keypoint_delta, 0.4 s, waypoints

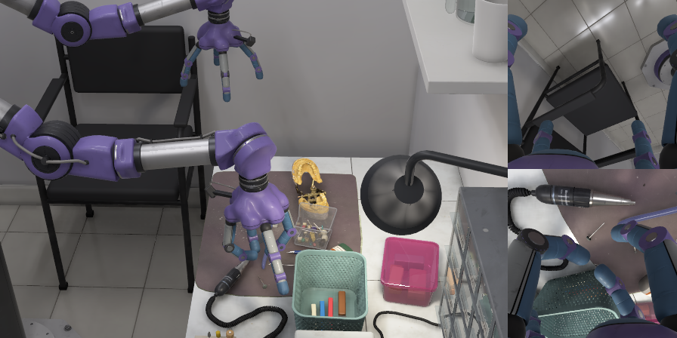R -5 1106 1259, 7 99 -9, 95 -4 31, 16, tips 0 -18 163, 47 0 185, 0 18 163, -146 0 157. L -113 1056 1984, 0 100 0, 16 0 -99, 195, tips 0 110 179, 110 0 179, 0 -110 179, -110 0 179. Camera 1186, -1 57 82, 100 2 0

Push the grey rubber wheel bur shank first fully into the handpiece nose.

R500524500498500498506500501t500500500i470500490m501500500r500500499 L500500500
